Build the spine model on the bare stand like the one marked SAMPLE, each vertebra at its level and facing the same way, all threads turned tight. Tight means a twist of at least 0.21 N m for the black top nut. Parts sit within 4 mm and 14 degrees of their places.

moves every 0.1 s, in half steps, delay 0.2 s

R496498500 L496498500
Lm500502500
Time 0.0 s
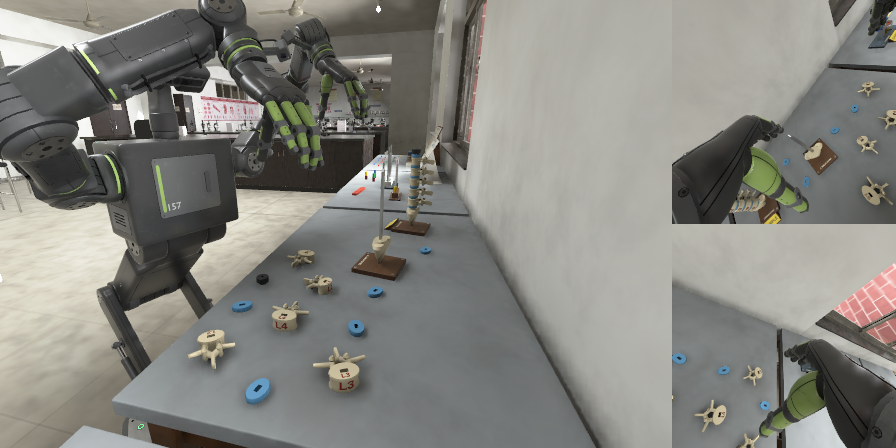C518 R483514376500600500579500439096t515488623i521606624m504606625r487607622l472604602e403498357 L505497464499600500421499562096t515512623i521394624m504394625r487393622l472396602e467475549

Li498500500m500519499r500511501l500502501
R498498498 Li496500500m500544485r500542494l502524507
Li495500500m501556462r502564467l506554496
Lm502543456r503553448l507562468
Li498500500m502519467r502525453l504539454
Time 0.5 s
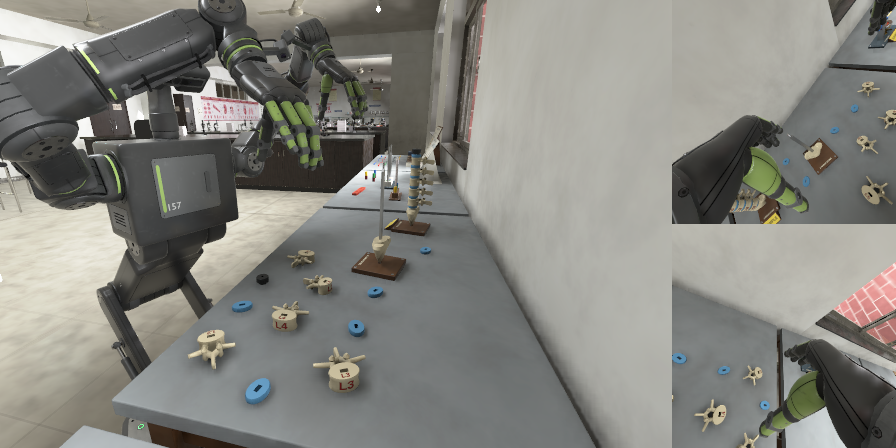C518 R483514376500600500579500439096t515488623i521606624m504606625r487607622l472604602e403498357 L505497464499600500421499562087t515512623i518395624m504426618r487421621l473409608e467475549

Lm501504486r501504475l501512464
Lm501501494l501500485
L498498498m500500496r500499497l501500497
Rm500498500 Lr500500498l501501497
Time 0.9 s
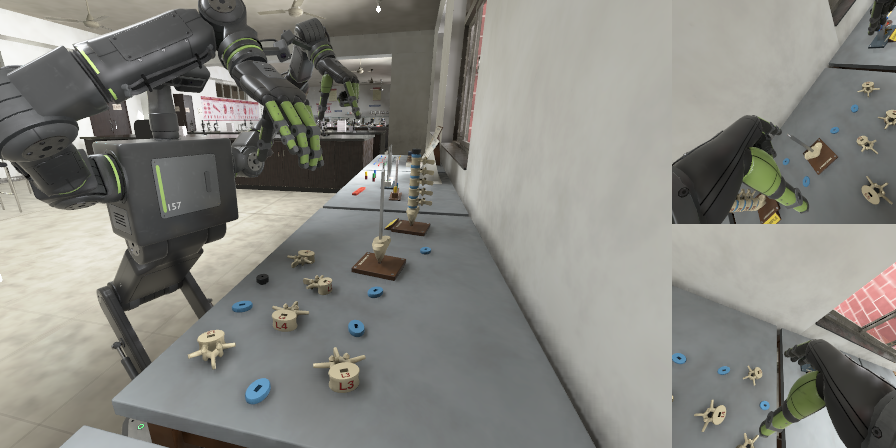C518 R483514376500600500579500439096t515488623i521606624m504606625r487607622l472604602e403498357 L505497464499600500421499562072t515512623i516395624m506456578r490460568l478461564e467475549

Ri498500500m500481499r500489501l500498501 Lm500500498l500499497
Ri496500500m500456485r500458494l502476507 Ll500500498
Ri495500500m502444462r502436467l506446496 Ll500500498
Rm502457456r503448447l507438468
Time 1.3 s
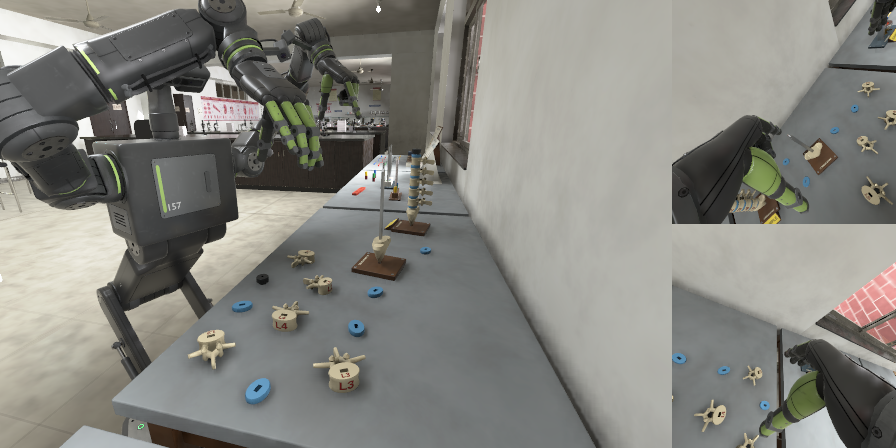C518 R483514376500600500579500439096t515488623i520606624m504595625r487600622l472603603e403498357 L505497464499600500421499562072t515512623i516395624m506456575r490460566l479461561e467475549

Ri498500500m502481467r502476454l504461454
Rr501496475l502487462
Rm500499493r500500493l500501484
Rm500500496l501500495
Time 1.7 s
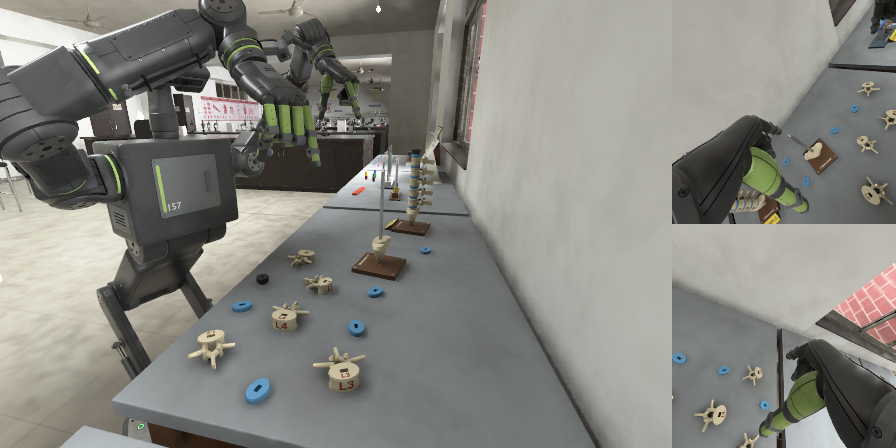C518 R483514376500600500579500439071t515488623i516604624m506544580r490540571l478538570e403498357 L505497464499600500421499562072t515512623i516395624m506456575r490460566l478461559e467475549

R498492500r500500498 L496492500
R496480500l500500498e500482500 L496480500e500482500
R496464500e500466498 L496462498e500464500
R498450498l500500499e500454500 L498450498e500454498
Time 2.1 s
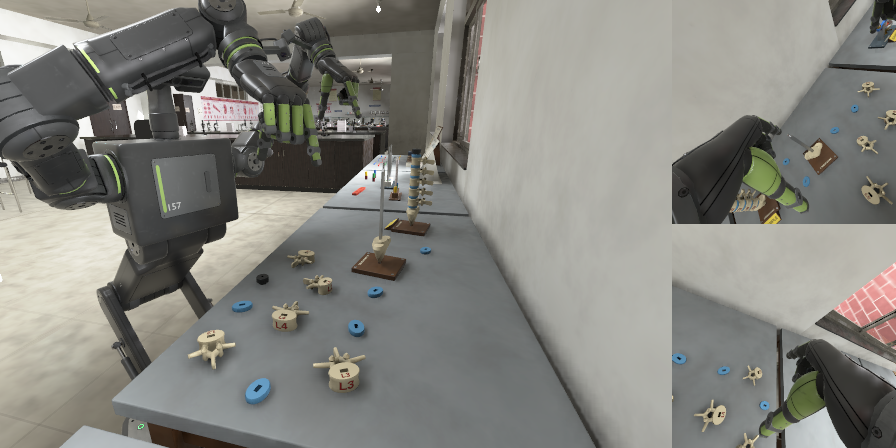C518 R483513376500600500579500439072t515488623i516605624m506544575r490540567l479539561e404498357 L505496464499600500421499562072t515512623i516395624m506456575r490460566l478461559e467475549

R498448498e500454502 L498446498e498454496
R496450500e500456502 L496450500e498456498
R496456500e500458500 L496456500e500458500
R496456500e500458500 L496456500e500458500
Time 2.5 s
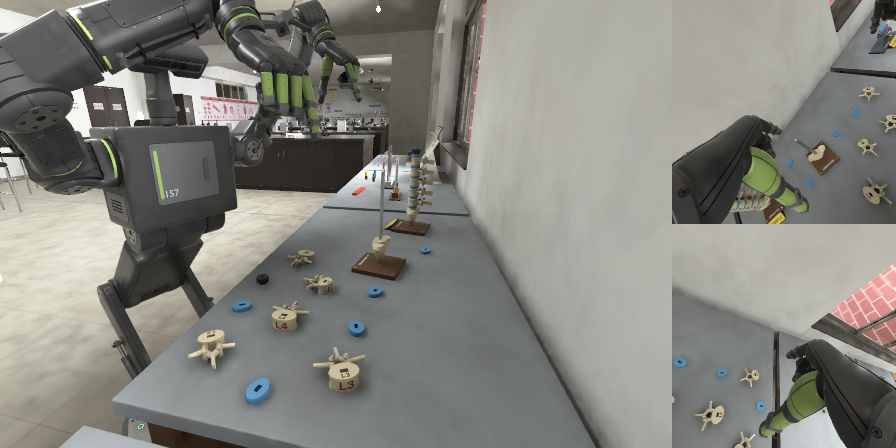C518 R483503376500600500579500438072t515488623i516605624m506544575r490540566l478539560e404489357 L505486464499600500421499562072t515512623i516395624m506456575r490460566l478461559e467466548

R498458498e500458500 L496456498e500458500
R498466498e498462496 L496466498e502462502
R496482500e497478494 L496482498e502476504
hold
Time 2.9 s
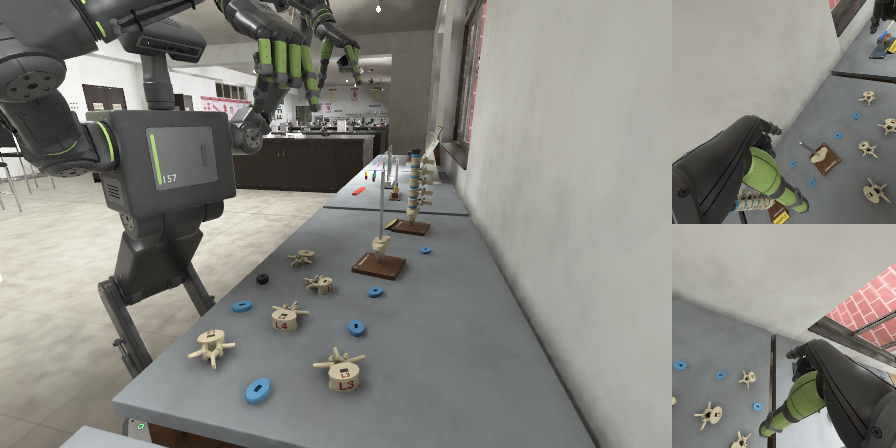C518 R483494376500600500579500439072t515488623i516605624m506544575r490540566l478539560e404480357 L505477464499600500421499562072t515512623i516395624m506456575r490460566l478461559e466457548

hold
hold
hold
hold
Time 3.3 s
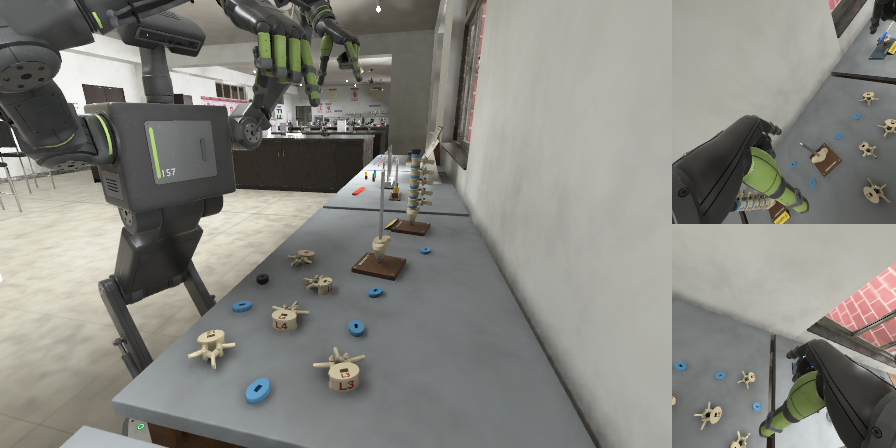C518 R483493376500600500579500439072t515488623i516605624m506544575r490540566l478539560e403477357 L505476464499600500421499562072t515512623i516395624m506456575r490460566l478461559e467454549

hold
R498500504504500498500
R501502512512500497500
R502506518518502496500e496502496
R501508526523502494500e491498495
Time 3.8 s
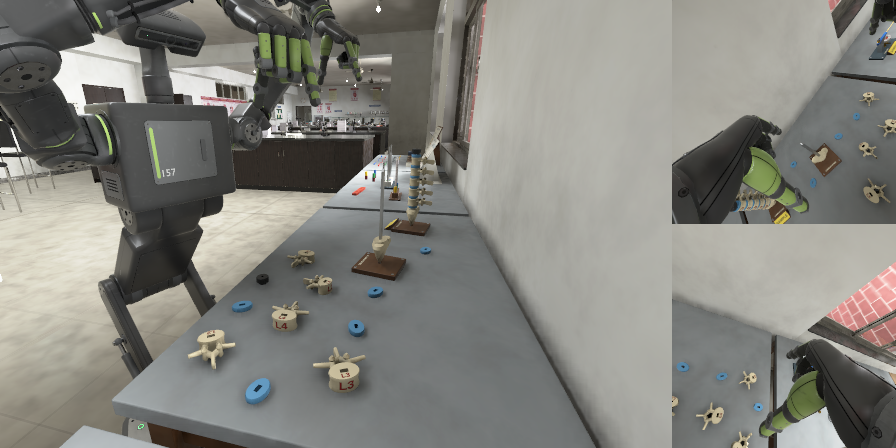C518 R484493377501600502579501439072t515488623i516605624m506544575r490540566l478539560e403477357 L505476464499600500421499562072t515512623i516395624m506456575r490460566l478461559e467454549

R502506536531504493500e489502491
R502506544539504492500e491506491
R501506550546506493500e489508489
R498504557552510495500e489510489
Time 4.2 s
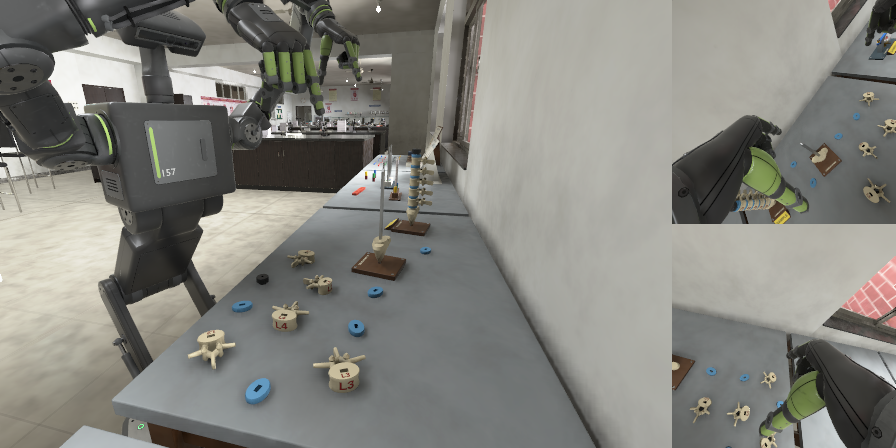C518 R485495385506597522578509438072t515488623i516605624m506544575r490540566l478539560e402478356 L505476464499600500421499562072t515512623i516395624m506456575r490460566l478461559e467454549

R496496563560512498500e485508487
R495488565568516501500e482510486
R493478567575520504500e482512486
R491468565581522510500e480514484
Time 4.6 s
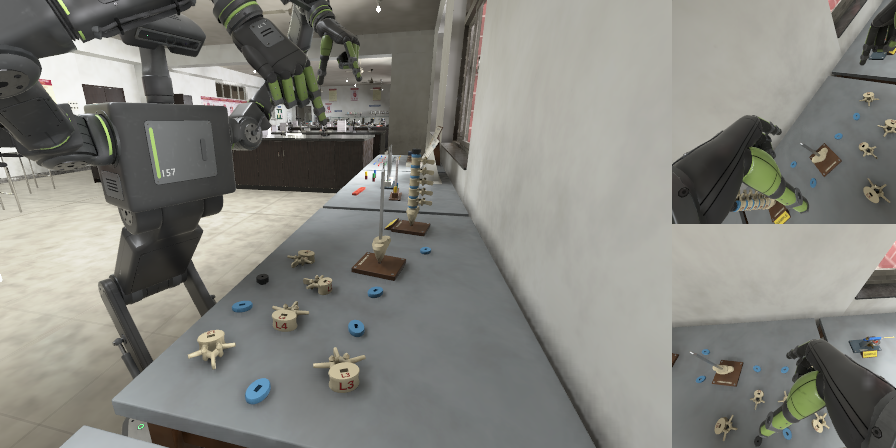C518 R486495399512580558574532440072t515488623i516605624m506544575r490540566l478539560e399480353 L505476464499600500421499562072t515512623i516395624m506456575r490460566l478461559e467454549

R488458560588524515500e482516484
R487446552595528523500e478516482
R490438539600530530500e476518482
R492430525605532540500e476516484
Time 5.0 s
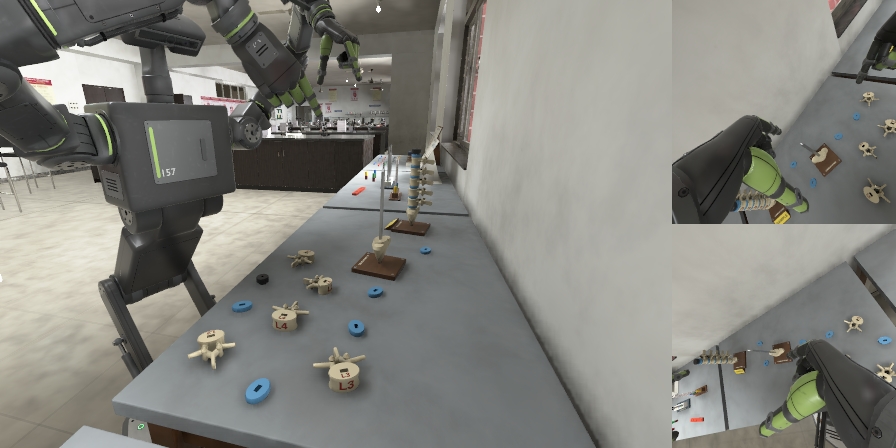C518 R485486414522534591560569460072t515488623i516605624m506544575r490540566l478539560e396482350 L505476464499600500421499562072t515512623i516395624m506456575r490460566l478461559e467453549

R497426508609530547500e474516485
R503426488612530553500e474516485
R512426465618530556500e476522484
R524424441624530556500e478528484
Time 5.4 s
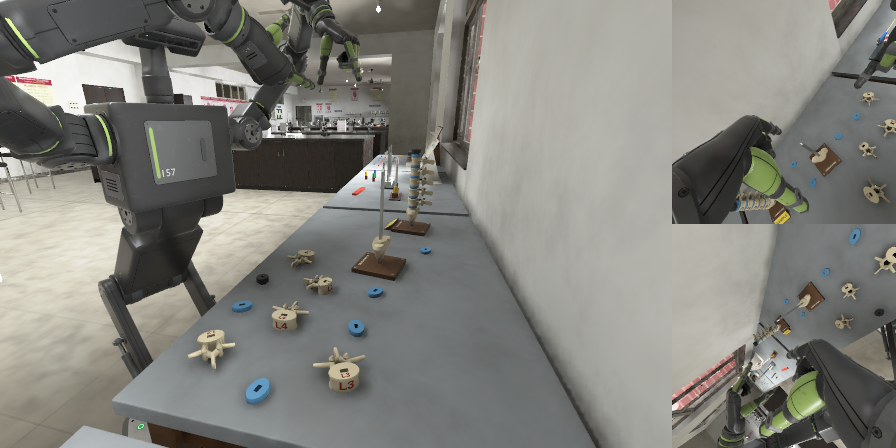C518 R486469418544470585532593516072t515488623i516605624m506544575r490540566l478539560e390485347 L505476464499600500421499562072t515512623i516395624m506456575r490460566l478461559e467454549

R536434416624530554500
R542452395624530552500
R542476381624530552500
R537506374624528550500
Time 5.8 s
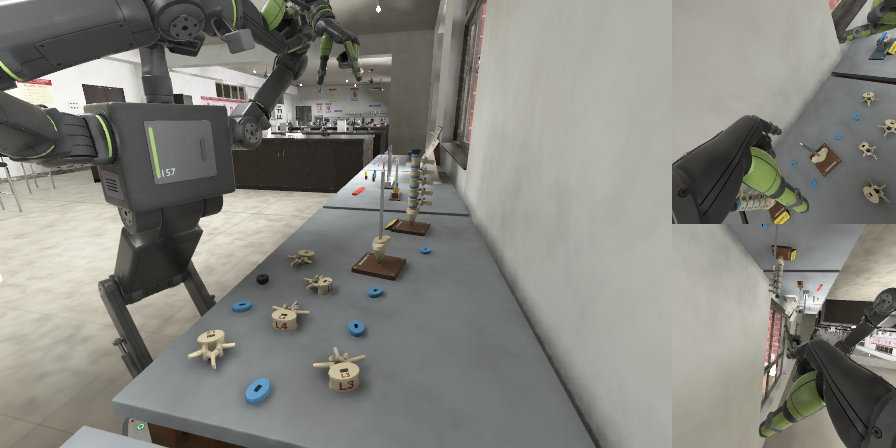C518 R493453401577441525513553584072t515488623i516605624m506544575r490540566l478539560e386490344 L505476464499600500421499562072t515512623i516395624m506456575r490460566l478461559e467454549

R531532374622526550500
R524560381620526550500
R513580390618526550500
R504600405612526549500
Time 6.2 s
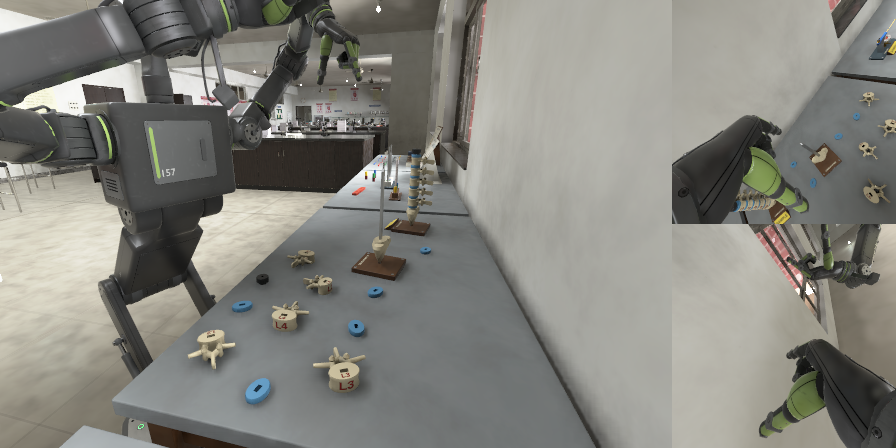C518 R502459372592479467527472592072t515488623i516605624m506544575r490540566l478539560e384497342 L505476464499600500421499562072t515512623i516395624m506456575r490460566l478461559e467454549

R494612420607528547500
R484618437601528546500
R473618456595528545500
R465612471587528543500
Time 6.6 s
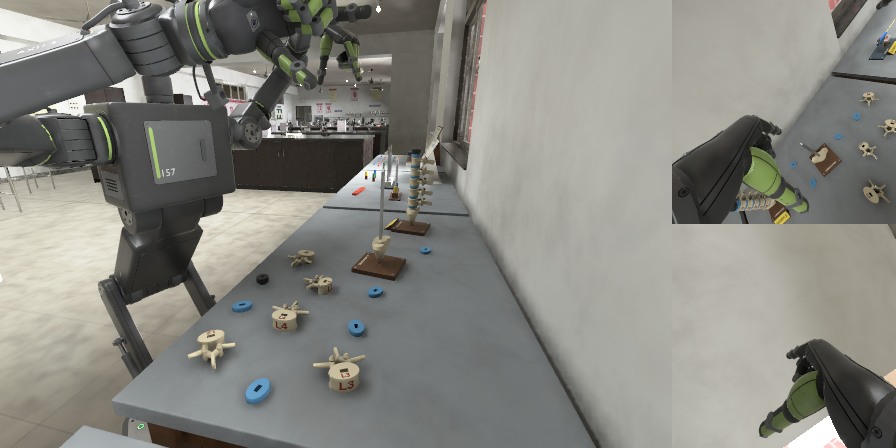C518 R501484352579544459559429539072t515488623i516605624m506544575r490540566l478539560e380502340 L504476464499600500421499562072t515512623i516395624m506456575r490460566l478461559e467454549

R458606484576528540500
R455598493568528539500e494522499
R453584497560528538500e494520499
R456572498554526535500e498520500
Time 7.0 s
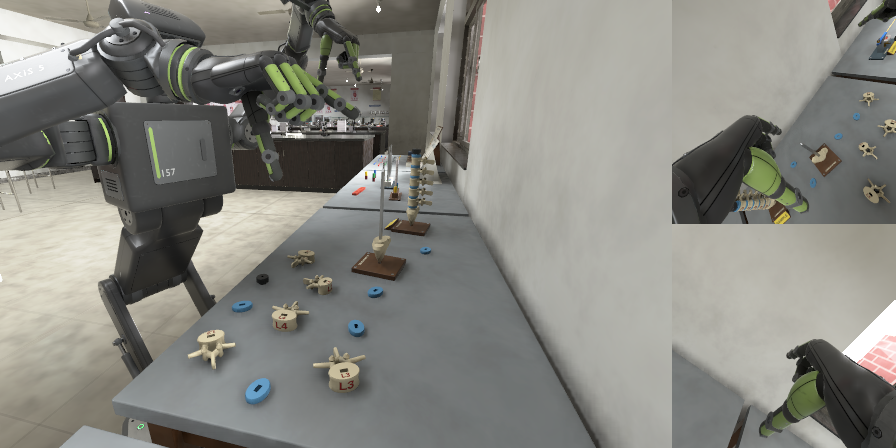C518 R493510347554583486581444482072t515488623i516605624m506544575r490540566l478539560e377507340 L504476464499600500421499562072t515512623i516395624m506456575r490460566l478461559e467454549

R458558498545524532500
R462552500537520528500
R466540501528518523500
R470530503524514520500e498512500 L498498502
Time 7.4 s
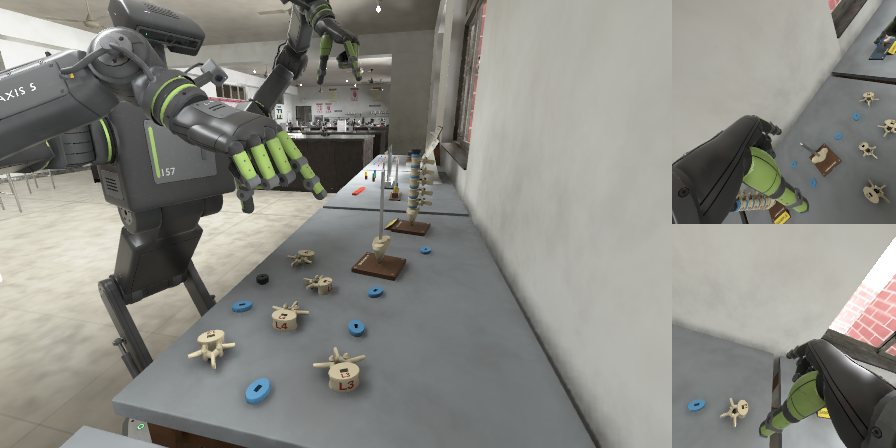C518 R483525348532594513584478450072t515488623i516605624m506544575r490540566l478539560e376512339 L504476464499600500421499562072t515512623i516395624m506456575r490460566l478461559e467453549

R476522502518512514500
R484514502511508511500
R490506501507504505500
hold
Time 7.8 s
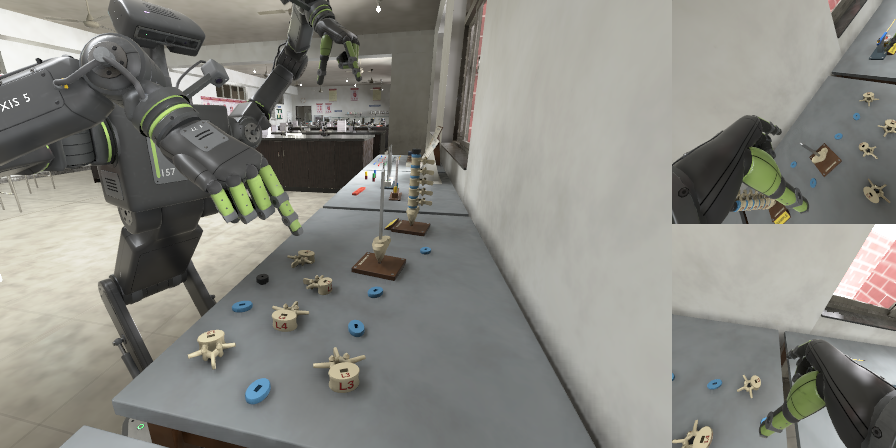C518 R477532349523594525579497439072t515488623i516605624m506544575r490540566l478539560e375514339 L505476464499600500421499562072t515512623i516395624m506456575r490460566l478461559e467453549

hold
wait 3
R496496502
hold
hold
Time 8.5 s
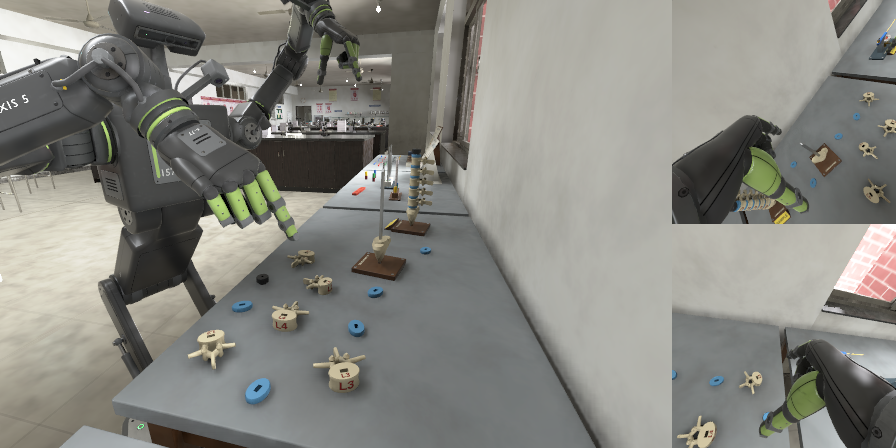C518 R476533349521594527579500439072t515488623i516605624m506544575r490540566l478539560e375514339 L505476464499600500421499562072t515512623i516395624m506456575r490460566l478461559e467453549

hold
L498500500500502500500
L500504500500506504500
L502512498501516512500
L506520495502528518500e523512494
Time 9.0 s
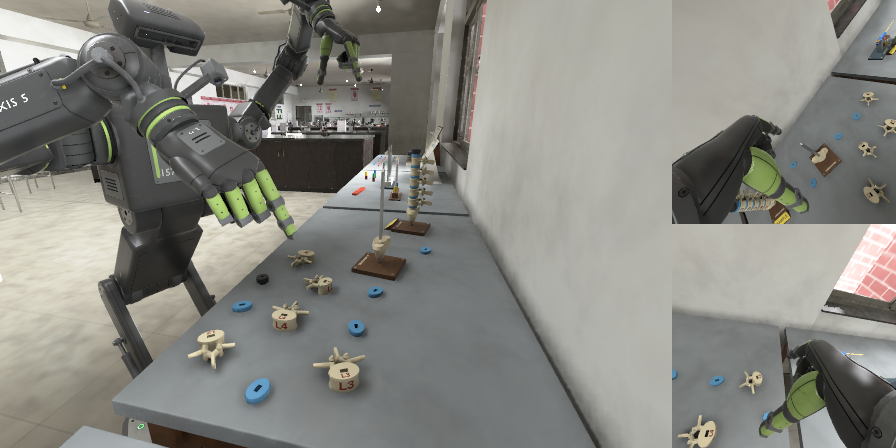C518 R476532350521594527579500439072t515488623i516605624m506544575r490540566l478539560e375514339 L505476464499600500422499563072t515512623i516395624m506456575r490460566l478461559e467454549

L510526495500538522500e527516493
L512528495494544525500e533522493
L516528494488548525500e540526494
L520524496484548522500e538528494
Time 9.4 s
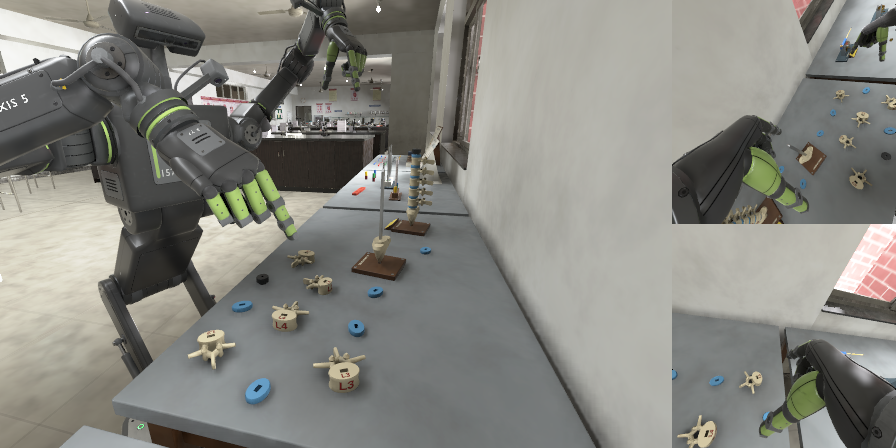C518 R476533349521594527579500439072t515488623i516605624m506544575r490540566l478539560e375514339 L506481463485599503439489578072t515512623i516395624m506456575r490460566l478461559e472456547

L522520496480542518500e534528495
L520518496477534512500e528526495
L518512498481524508500e522522498
L510506501486516503500e514514499
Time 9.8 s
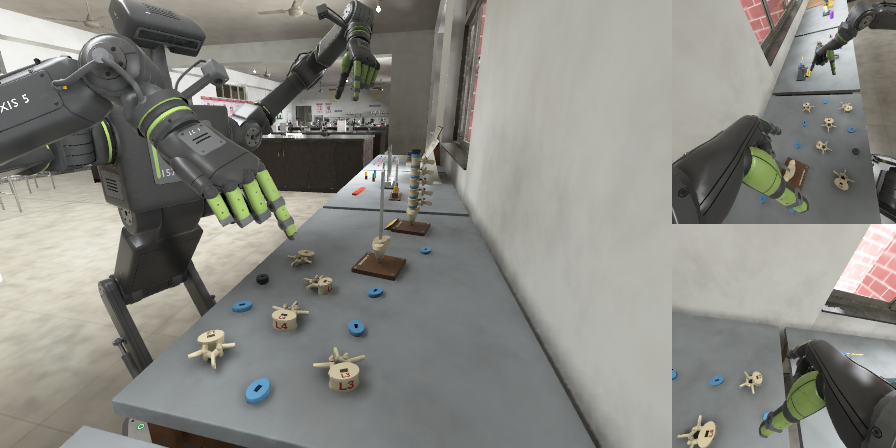C518 R476533350521594527579500439072t515488623i516605624m506544575r490540566l478539560e375514339 L510486461470595498469492595072t515512623i516395624m506456575r490460566l478461559e480462546

L504500500
L498498500498502500500
hold
hold
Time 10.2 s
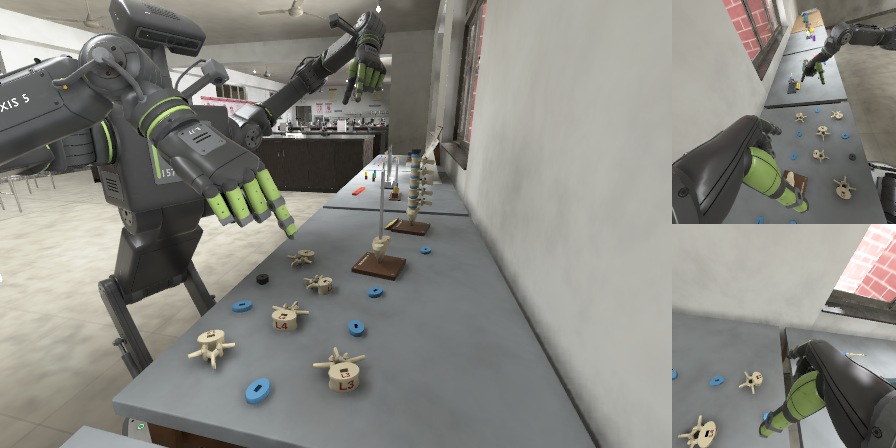C518 R476532350521594527579500439072t515488623i516605624m506544575r490540566l478539560e375514339 L512488461467594493479500598072t515512623i516395624m506456575r490460566l478461559e483465546

L498498500
hold
hold
L496496500
L494496501
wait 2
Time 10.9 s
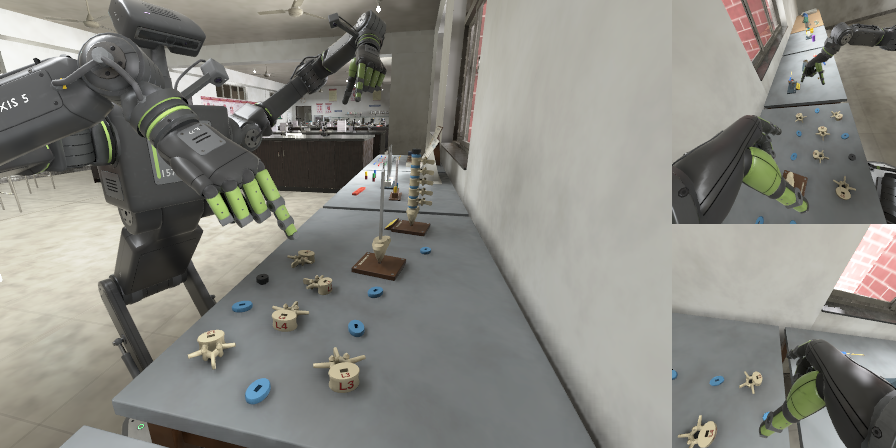C518 R476533350521594527579500439072t515488623i516605624m506544575r490540566l478539560e375514339 L512488461466594493479500598072t515512623i516395624m506456575r490460566l478461559e483465546

hold
L498498502
L499500506500498500500
L501500514500496500500
L502502522498492502500
L505506532498490502500e490514525
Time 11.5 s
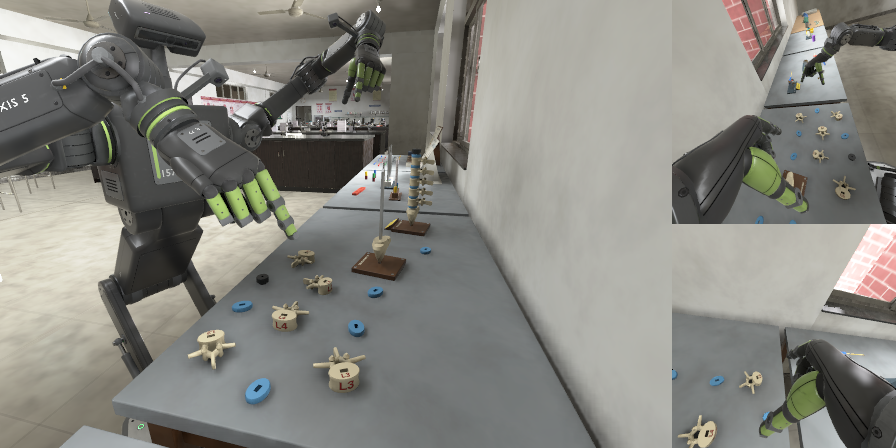C518 R476533350521594527579500439072t515488623i516605624m506544575r490540566l478539560e375514339 L512488461467594493479500598072t515512623i516395624m506456575r490460566l478461559e482465546

L506510538496488502500e487518531
L506512544496486504500e486526536
L505518546497484506500e488534537
L503522546495484509500e488540539
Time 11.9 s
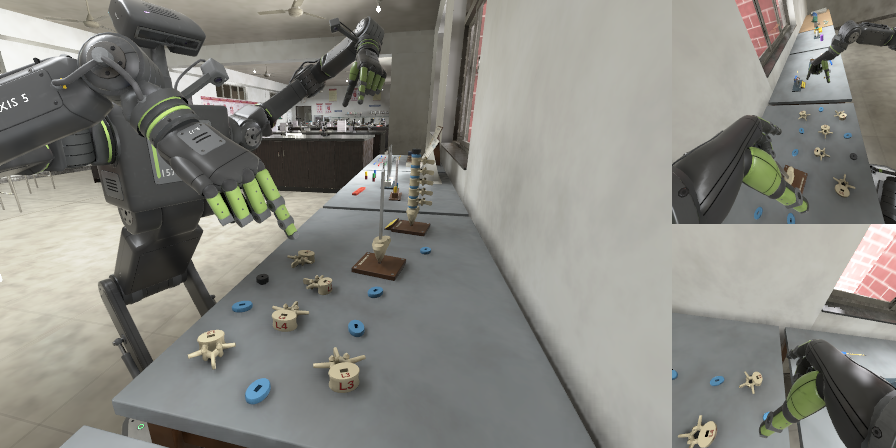C518 R476532350521594527579500439072t515488623i516605624m506544575r490540566l478539560e375514339 L514489467466593489472501596072t515512623i516395624m506456575r490460566l478461559e481469552

L500528542495486509500e490548539
L498534536493486511500e493556535
L493538527493488513500e495560531
L490542517493492513500e502566524
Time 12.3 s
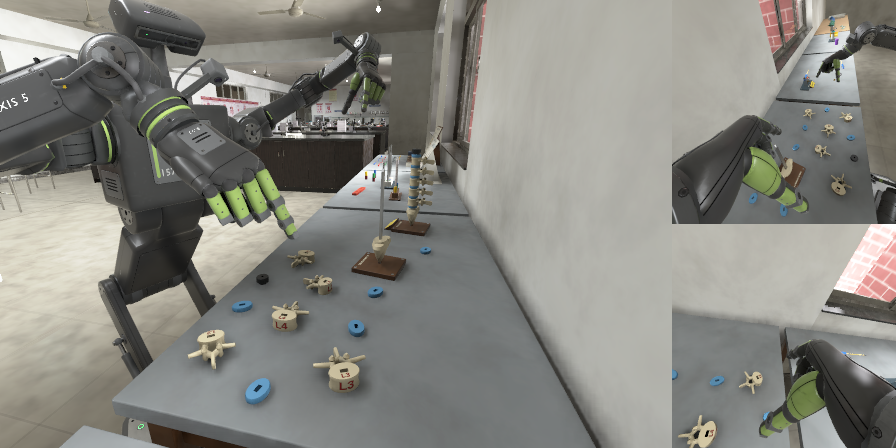C518 R476532350521594527579500439072t515488623i516605624m506544575r490540566l478539560e375514339 L515494476462591481461503592072t515512623i516395624m506456575r490460566l478461559e478478560

L486544503491494513500e508572517
L481546490491498513500
L473544475493502513500e518570500
L468538461493506511500e527564489
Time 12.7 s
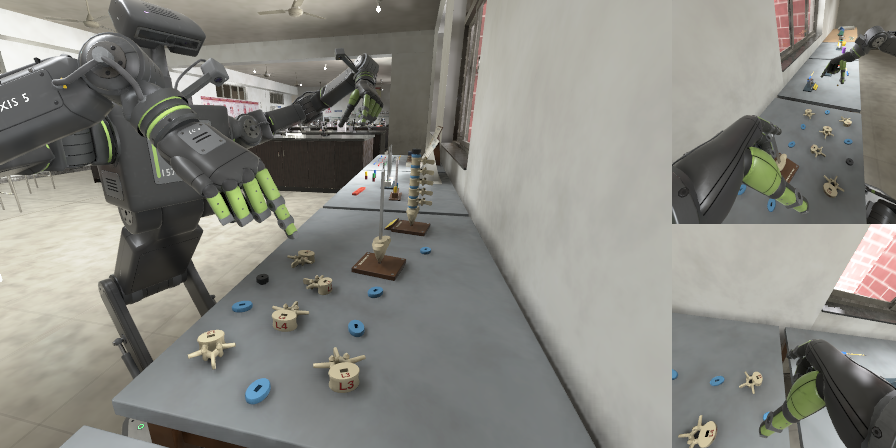C518 R476532350521594527579500439072t515488623i516605624m506544575r490540566l478539560e375514339 L513503480455585473454504589072t515512623i516395624m506456575r490460566l478461559e478493566

L461534450495510509500e532568481
Re500498498 L456528442497514508500e539562468
L451520435496516504500e542550460
L445512431498518500500e544540453
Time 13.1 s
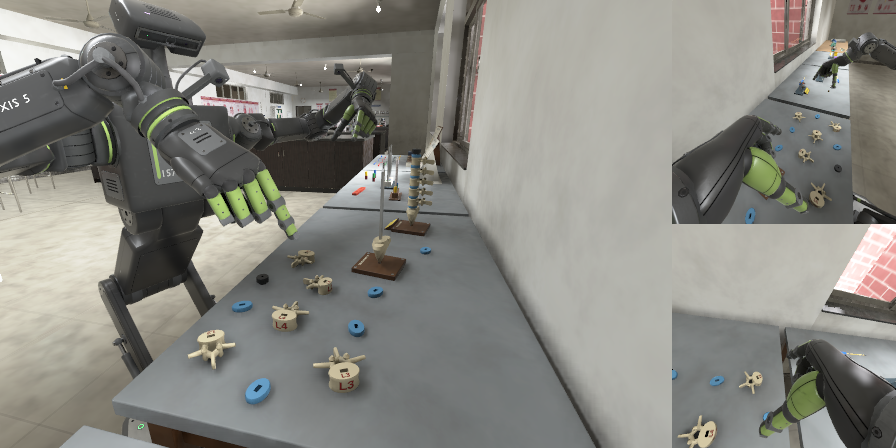C518 R476533350521594527579500439072t515488623i516605624m506544575r490540566l478539560e375514339 L507512472447579471457504590072t515512623i516395624m506456575r490460566l478461559e483508564

L441508432500520498500e545530447
L439504434502520496500e544518443
L437502438503520494500e542508441
L438500444503518492500e537500446
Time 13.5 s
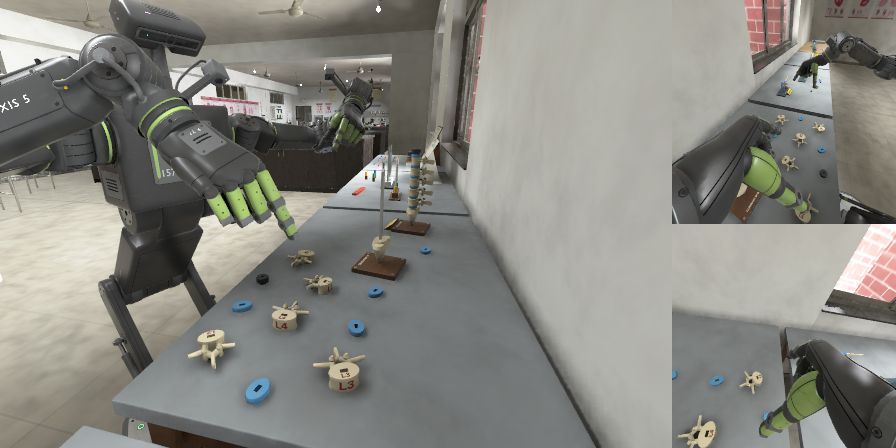C518 R476533350521594527579500439072t515488623i516605624m506544575r490540566l478539560e375514339 L495516458442578478470504595072t515512623i516395624m506456575r490460566l478461559e493517554

L439498452503516490500e533492444
L444498459503516490500e529490447
L448498467505514489500e525486451
L455500472505512489500e520482462
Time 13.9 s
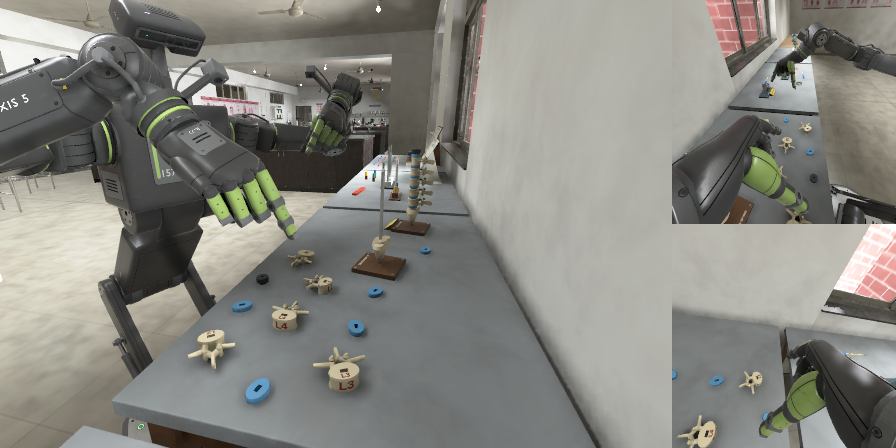C518 R476532350521594527579500439072t515488623i516605624m506544575r490540566l478539560e375514339 L482517447444582488484503599072t515512623i516395624m506456575r490460566l478461559e501517542

L464500480503510490500e515484468
L470500485501508492500e511490473
L477500490501504494500e508492479
L485500495502502496500e505496487
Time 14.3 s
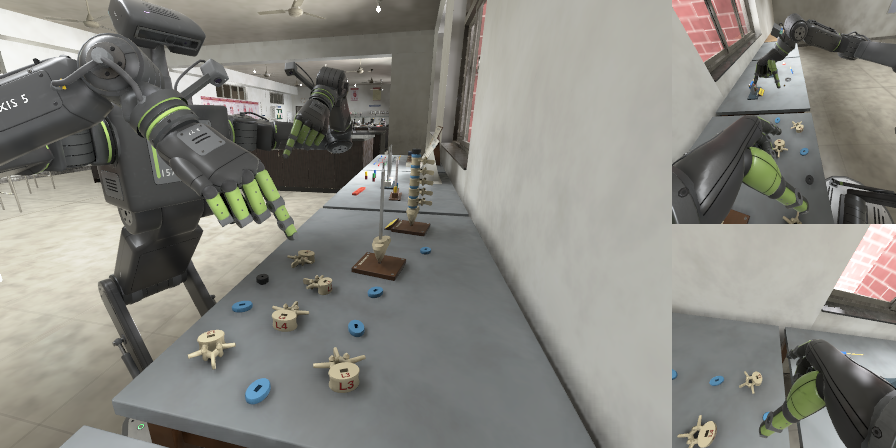C518 R476533349521594527579500439072t515488623i516605624m506544575r490540566l478539560e375514339 L473517441450587496494501600072t515512623i516395624m506456575r490460566l478461559e505514533

Le502498498
hold
hold
hold
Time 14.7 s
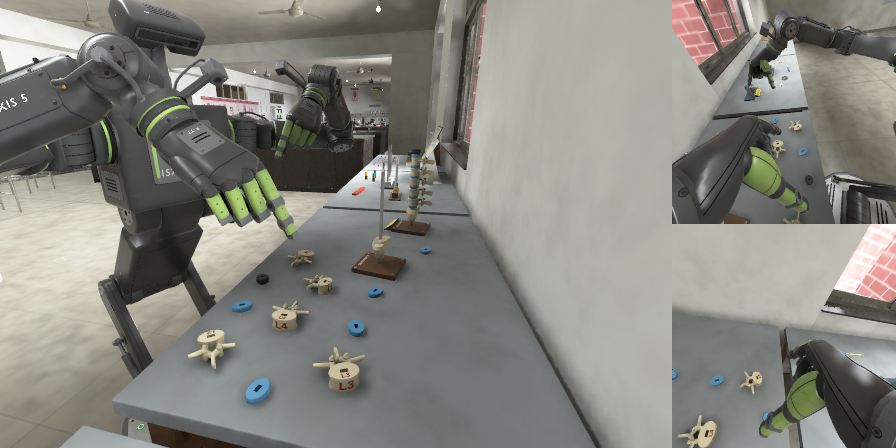C518 R476532349521594527579500439072t515488623i516605624m506544575r490540566l478539560e375514339 L470518439453588498496500600072t515512623i516395624m506456575r490460566l478461559e506512530

B500501502
B498504511
B494509527
B490514544
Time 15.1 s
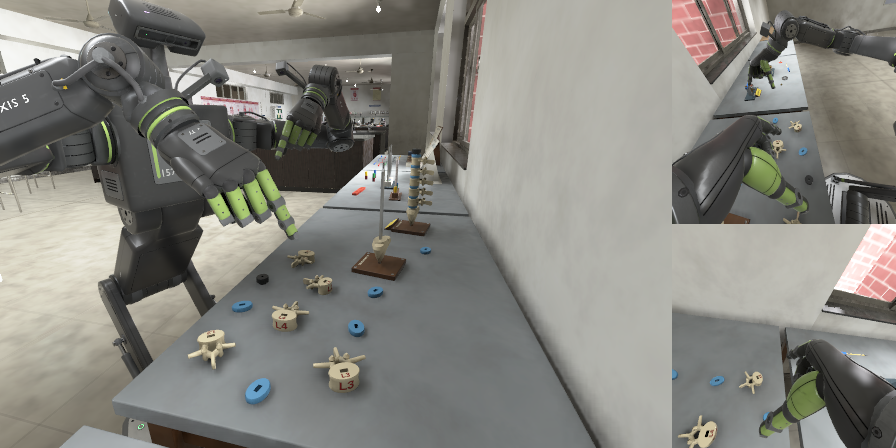C518 R476533350521594527579500439072t515488623i516605624m506544575r490540566l478539560e375514339 L470518440453588498495500600072t515512623i516395624m506456575r490460566l478461559e506512530

L499496510 B487519557
B485522565
B484523568
B484522568
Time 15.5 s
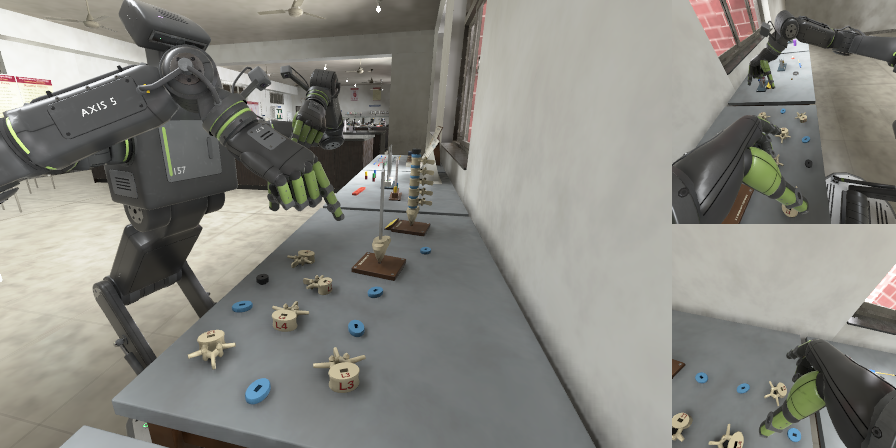C518 R492533371517594530587500451072t515488623i516605624m506544575r490540566l478539560e390514345 L474517459454588492482500598072t515512623i516395624m506456575r490460566l478461559e498512551

B485520563
B488517553
B491513539
B495507521
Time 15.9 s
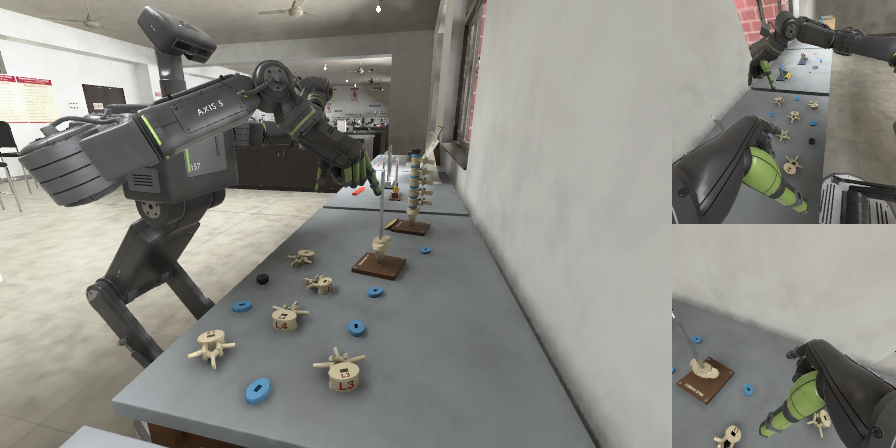C518 R509532405511594532595500468072t515488623i516605624m506544575r490540566l478539560e414514359 L474517488456588482463500593072t515512623i516395624m506456575r490460566l478461559e480512582

hold
hold
hold
R496496502500500500500
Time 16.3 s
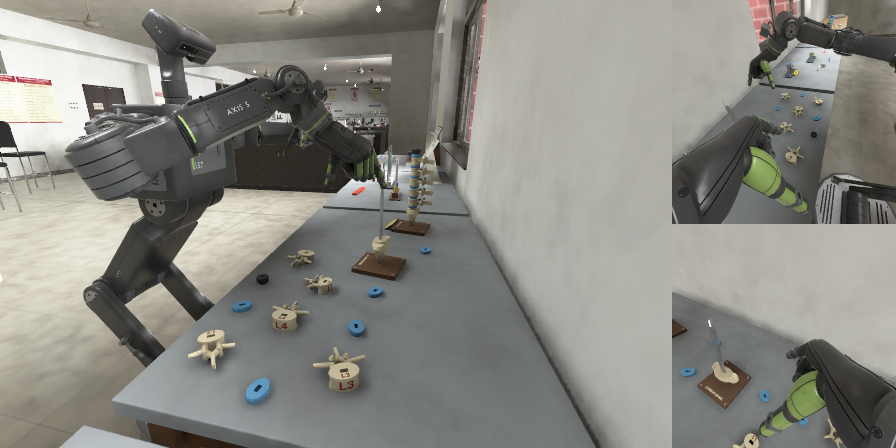C518 R512532414509594533596500474072t515488623i516605624m506544575r490540566l478539560e423514366 L472517495457588480458500591072t515512623i516395624m506456575r490460566l478461559e471512592

hold
hold
R498498500
hold
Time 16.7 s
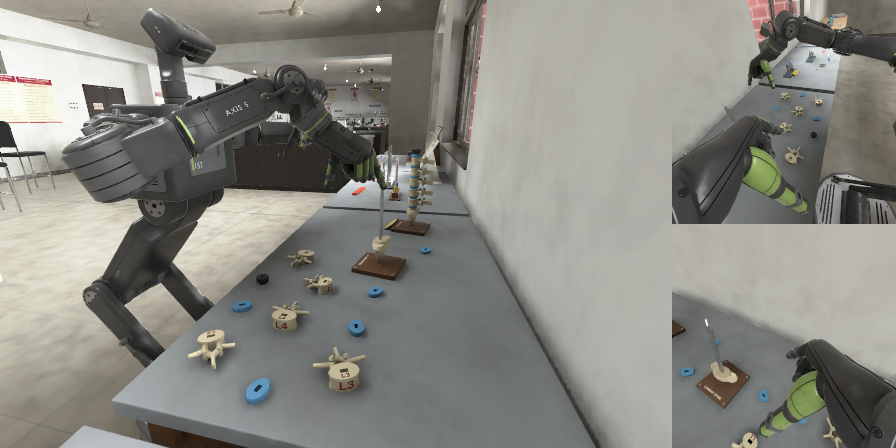C518 R512532414509594533596500473072t515488623i516605624m506544575r490540566l478539560e423514366 L472517495457588480458500591072t515512623i516395624m506456575r490460566l478461559e471512592

hold
hold
R486510483t500510501i499490501 L501520490500496500500t500490501i499510501
R474526460502500500500t500512501i499489501 L504548478500490498500t500488501i499511501
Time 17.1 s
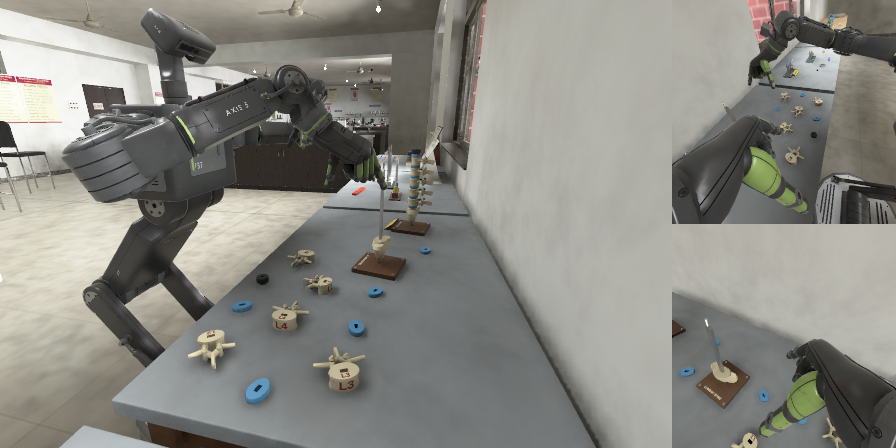C518 R512533414509594533596500473072t515488623i516605624m506544575r490540566l478539560e423514366 L473517495457588480458500591072t515512623i516395624m506456575r490460566l478461559e471512592

R461544436504500498500t500513501i500487501 L506576463500486498500t500487501i500513501
R453556418506498497500t500512500i500487500 L509596453502482498500t500495501i500505501
R449560411506498499500t500513500i500487500 L513606446502480498500t500479500i501522500m500500498r500499498l500499499
R447562409506498499500t500513500i500488500 L513610446502478498500t500492500i500508500m500500499r500499500l501500500
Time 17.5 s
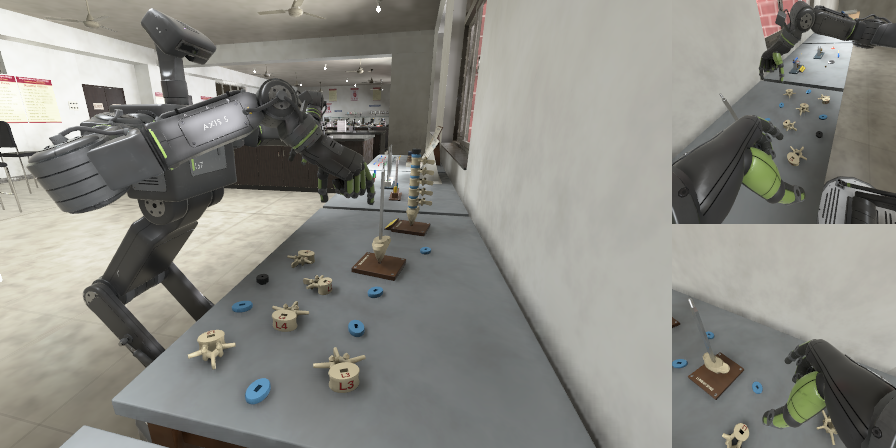C518 R506540404510593535596500474053t515501624i515592625m506544575r490540566l478539560e414517362 L474530489459588477451500587053t515500624i515407625m506456574r490460566l478461559e471516592

R447564409t500502500i500498500 L513612448500478498500t501476498i502523498m500500498r500499498l501500498
R447564409504500498500t500512499i501488499m500500498r500501499l501500499 L513610448500478496500t500507499i500491499m500500501r500500501l500500501
R447564411506500497500t500502500i500496500m500500499r500501500l501500500 L513610450502478496500l500500501
R447562409506498499500t500503500 L513610450502478498500i499486500e507560453
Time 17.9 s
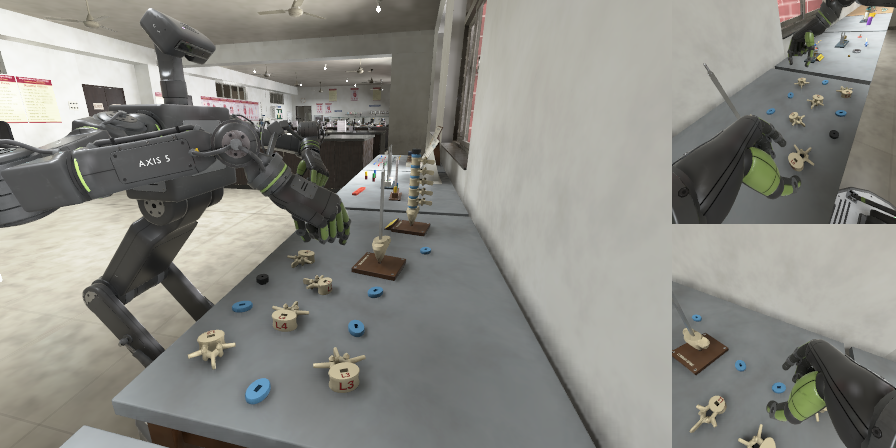C518 R495554385510592538597500475036t515512624i515581625m506544575r490540566l478539560e394520356 L477554477464589472438499579026t515482624i516426625m506456573r490459565l479461558e474526586

R447562409504498500500t500507499i500492499 L512602459502482498500
R447564411504500498500t500501500i500501500m500500501 L509590469500486498500
R447564413504500498500 L506568483500490498500
R449564415504498500500 L503548494
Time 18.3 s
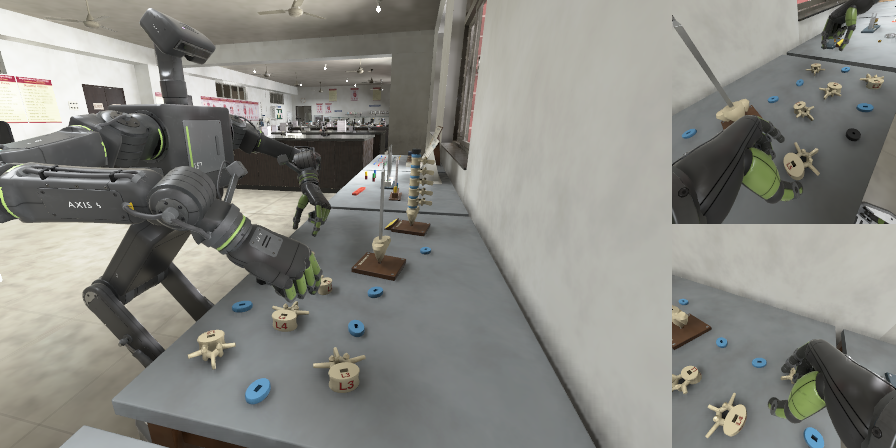C518 R483568365510590542597500476024t515519624i515572625m506544574r490541566l479539560e380518355 L480576467469590469428499569045t515494624i515412625m506456574r490460566l479461560e475539577

R456564426 L500524500
R466562443502498500500
R478552464e512514501
R488538483
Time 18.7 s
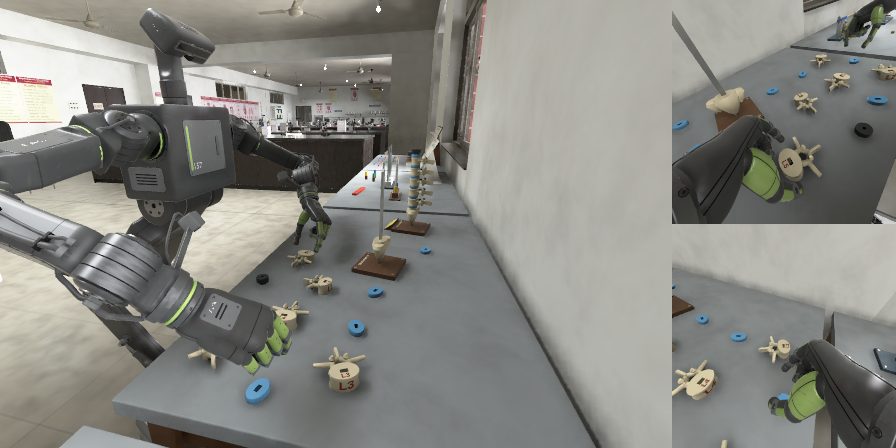C518 R472582348511589545597500477027t515518624i515576625m506544574r490541566l479539560e375519356 L480585465470590468426500567045t515495624i515412625m506456574r490460566l479461560e473546574

R496518496
R498506502500500500500
hold
hold
